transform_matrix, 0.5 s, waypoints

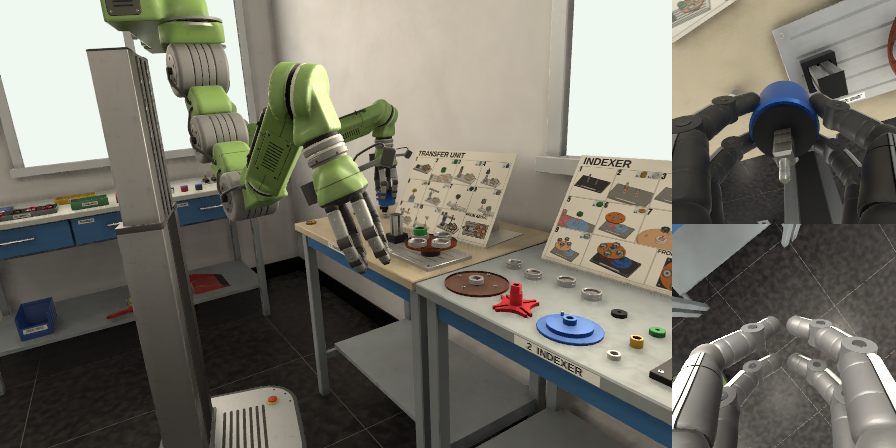R 315 -697 239, 29 -22 -93, -36 -93 10, 4, tips 18 -10 147, 18 10 147, -18 10 147, -18 -10 147. L 596 84 158, -1 0 -100, -10 -99 0, 38, tips 19 27 146, 18 -27 146, -18 -27 146, -18 27 146. Base. Camera 153 -1280 455, 19 95 -26, 97 -21 -8
right matrix: 0.885 -0.365 0.288 0.315 -0.311 -0.926 -0.216 -0.697 0.346 0.101 -0.933 0.239; gripper: 0.004; thumb: 0.018 -0.010 0.147; index: 0.018 0.010 0.147; middle: -0.018 0.010 0.147; ring: -0.018 -0.010 0.147
left matrix: 0.995 -0.103 -0.005 0.596 -0.103 -0.995 0.004 0.084 -0.006 -0.003 -1.000 0.158; gripper: 0.038; thumb: 0.019 0.027 0.146; index: 0.018 -0.027 0.146; middle: -0.018 -0.027 0.146; ring: -0.018 0.027 0.146
base: 0.000 0.000 0.000

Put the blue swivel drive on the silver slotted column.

right matrix: 0.885 -0.364 0.289 0.315 -0.311 -0.926 -0.215 -0.697 0.346 0.101 -0.933 0.239; thumb: 0.018 -0.010 0.146; index: 0.018 0.010 0.146; middle: -0.018 0.010 0.146
left matrix: 1.000 0.027 0.002 0.605 0.027 -1.000 -0.002 0.028 0.002 0.002 -1.000 0.147; gripper: 0.023; thumb: 0.018 0.009 0.140; index: 0.019 0.000 0.136; middle: -0.018 0.000 0.136; ring: -0.017 0.000 0.136
